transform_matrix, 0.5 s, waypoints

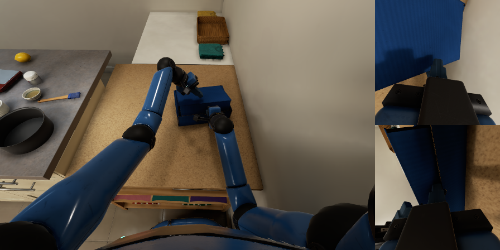R 639 -140 108, 81 8 -58, -57 -5 -82, 0. L 693 -94 180, 6 -66 -75, 7 -75 66, 0. Base. Head -3 54. Camera 103 -4 752, 58 -3 -81, -5 -100 0
right matrix: 0.092 -0.573 0.815 0.639 -0.996 -0.052 0.075 -0.140 0.000 -0.818 -0.575 0.108; gripper: 0.000
left matrix: 0.996 0.071 0.058 0.693 0.092 -0.747 -0.658 -0.094 -0.004 0.660 -0.751 0.180; gripper: 0.000
base: 0.000 0.000 0.000
head: -0.049 0.950

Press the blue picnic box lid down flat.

right matrix: 0.091 -0.573 0.814 0.640 -0.996 -0.052 0.075 -0.140 0.000 -0.818 -0.576 0.107
left matrix: 0.996 0.072 0.059 0.695 0.093 -0.747 -0.659 -0.094 -0.003 0.661 -0.750 0.176
